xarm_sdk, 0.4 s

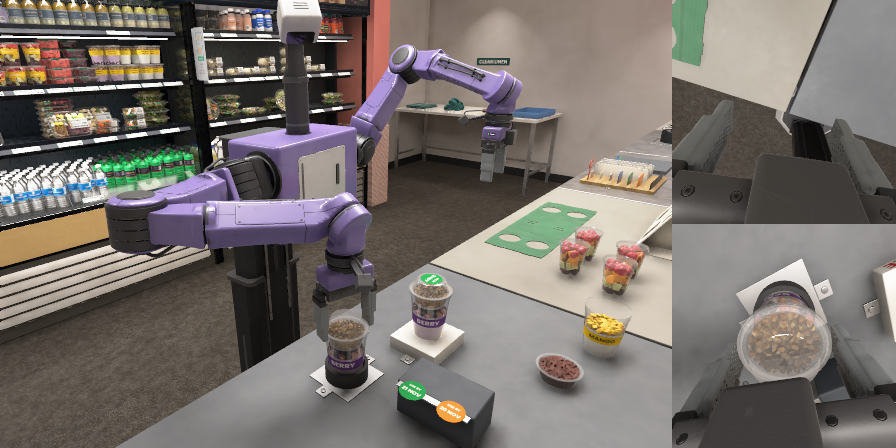R 405 -308 118, 1 0 -100, 42 91 0, 88. L 480 280 292, 0 0 -100, 0 -100 0, 94. Base. Camera 797 -886 589, -54 76 -36, 82 58 -1
right.set_servo_cartesian([404.5, -308.0, 117.8, -180.0, 0.5, 154.9])
right.set_gripper_position(795)
left.set_servo_cartesian([479.9, 280.1, 291.7, 180.0, 0.0, 0.0])
left.set_gripper_position(850)
base.move(0.0, 0.0, 0.0)

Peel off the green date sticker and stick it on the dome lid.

right.set_servo_cartesian([404.8, -308.2, 126.0, -180.1, -0.1, 154.9])
right.set_gripper_position(850)
left.set_servo_cartesian([480.0, 280.2, 291.4, 180.0, 0.0, 0.0])
